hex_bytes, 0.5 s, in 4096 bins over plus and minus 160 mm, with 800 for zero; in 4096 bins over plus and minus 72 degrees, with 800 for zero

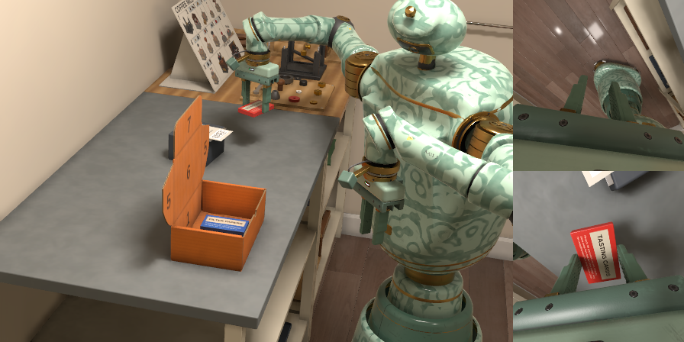R 40 793 2119, 2 100 2, -80 0 60, 54. L 261 770 1398, -1 100 -1, -42 0 91, 34. Base. Camera 1781, 2 42 91, 100 -5 0

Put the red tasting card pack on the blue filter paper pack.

E095767EA7F77FCA458C6800800800800800800B17800800800
